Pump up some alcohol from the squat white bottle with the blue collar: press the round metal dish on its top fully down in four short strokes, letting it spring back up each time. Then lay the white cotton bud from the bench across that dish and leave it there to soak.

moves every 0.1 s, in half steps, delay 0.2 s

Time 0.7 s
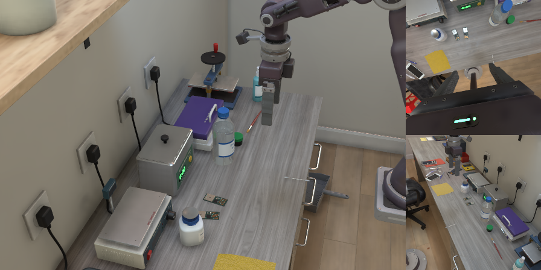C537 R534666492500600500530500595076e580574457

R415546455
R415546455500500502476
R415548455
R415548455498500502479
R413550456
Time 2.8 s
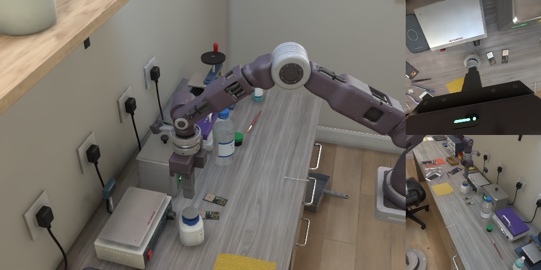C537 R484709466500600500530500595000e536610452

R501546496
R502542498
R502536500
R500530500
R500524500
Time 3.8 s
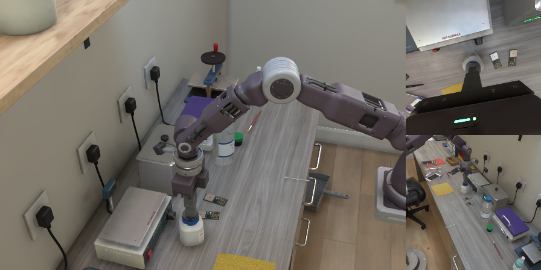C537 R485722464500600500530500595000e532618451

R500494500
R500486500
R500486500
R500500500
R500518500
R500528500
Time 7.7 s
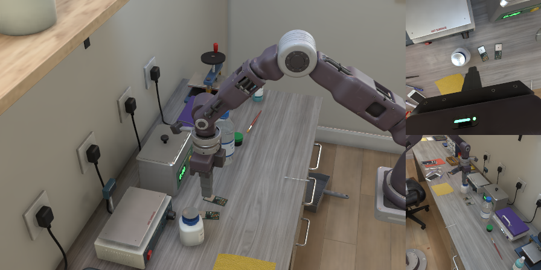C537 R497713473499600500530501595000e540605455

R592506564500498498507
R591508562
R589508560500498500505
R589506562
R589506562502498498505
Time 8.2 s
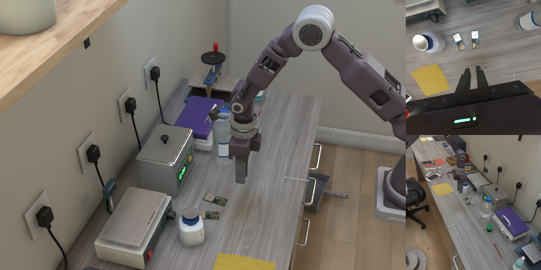C537 R520715489499600499528501596022e549598466

R589508562
R589508562502498498503
R589514562
R589522560
R585538559500498498500
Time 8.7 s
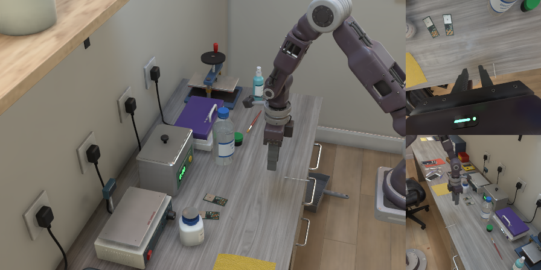C537 R543716505500600500527500596030e559595479

R576550552
R558562540
R538566527502500500500
R520558513502498500500
R509544507
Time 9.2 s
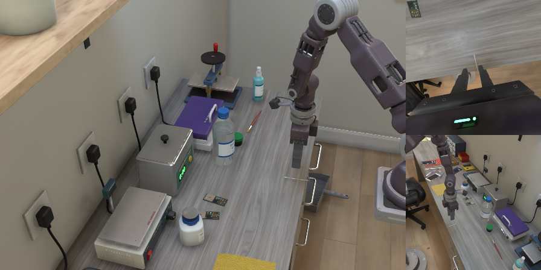C537 R562728518500600499526501597030e567602496

R502524502
hold
hold
R500500500
hold
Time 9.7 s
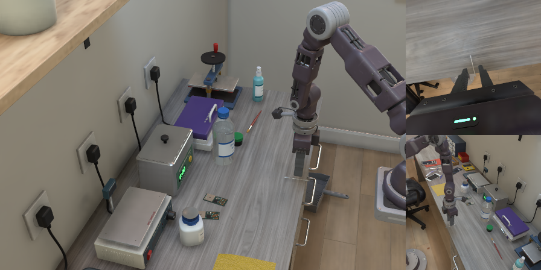C537 R563736519500600500525500597030e565610501

R500508500
R498522500
R498532500
R498534500
R498530498
R498524498
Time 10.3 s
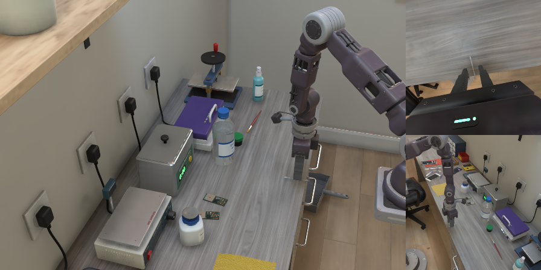C537 R563741519500600500525500597030e563613502

R500514500
R500506500500502500500
hold
R500502500500500500470
hold
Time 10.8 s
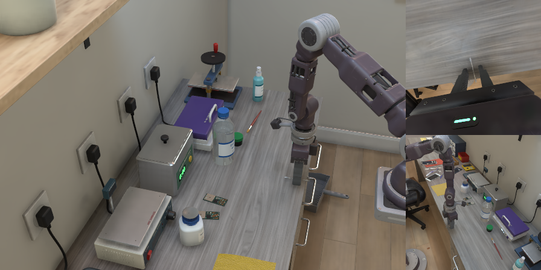C537 R563745519500600500526500597030e561618503

hold
hold
hold
hold
hold
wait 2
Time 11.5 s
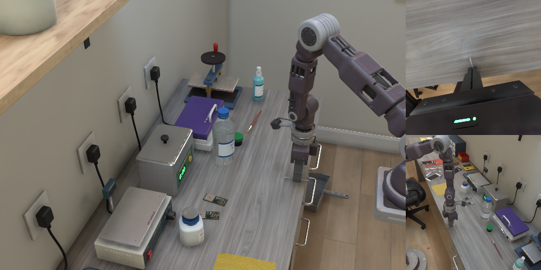C537 R563745519500600500525500597001e561618503

hold
R500488502
R500470502
R500444500
R497422496
R487404492
R475396483
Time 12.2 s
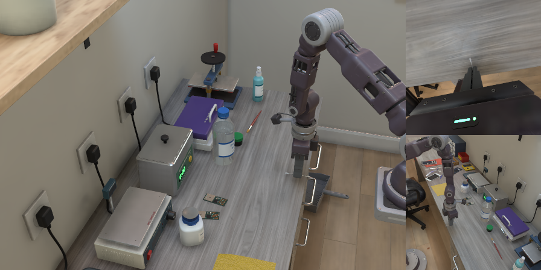C537 R563739519500600500525500597001e563612501

R457400470
R439414456
R420438445
R409462438
R404482433
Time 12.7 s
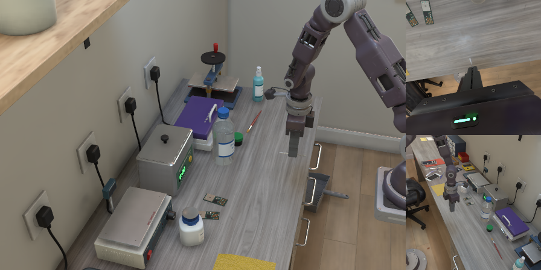C537 R555715513500600500525500597001e568593487

R404494433
R404500433
R402502433
R401500431
R401500431
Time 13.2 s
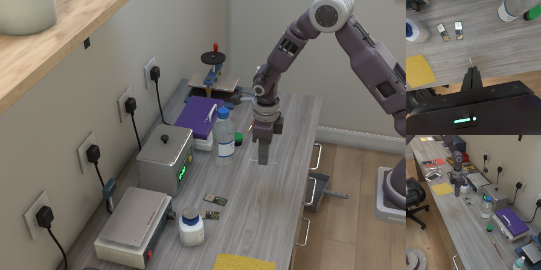C537 R531710497501600500525499597001e557592471

R402500433
R402500433
R402502433
R402504433
R413510440
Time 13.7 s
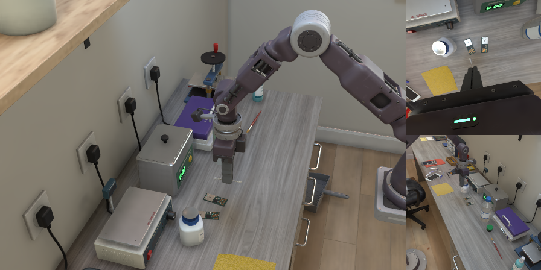C537 R506710479501600500525500597001e545599460

R426518450
R449528467
R469532482
R487522494
hold
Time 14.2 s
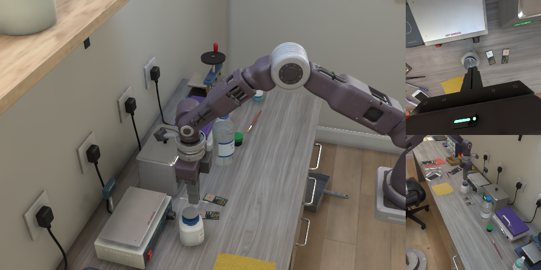C537 R486713465501600500525500597001e535611452

R500502500
hold
hold
R500508502
R500516500
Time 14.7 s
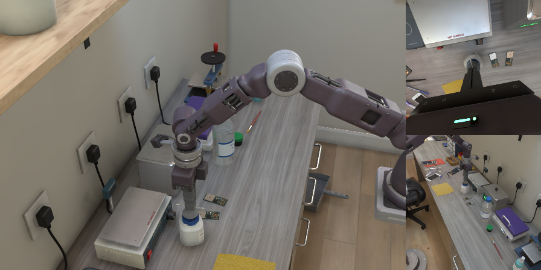C537 R485716464500600500525500597001e534614451

R500520500
R500518500
R498514500
R500510500
R500506500
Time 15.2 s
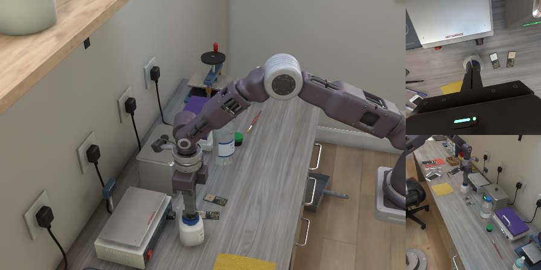C537 R485720464500600500525500597001e533616452

hold
hold
hold
R500500500500500500517
hold
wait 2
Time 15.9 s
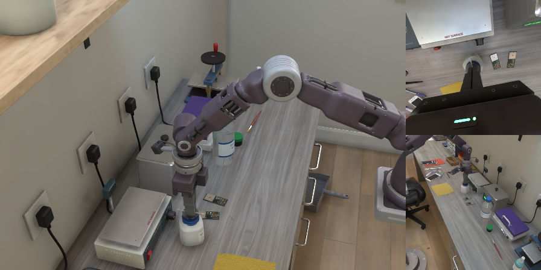C537 R484721464500600500525500597001e533617452

R500494500
R500482500
R500464500500500500513
R500446500
R506428499500500500526
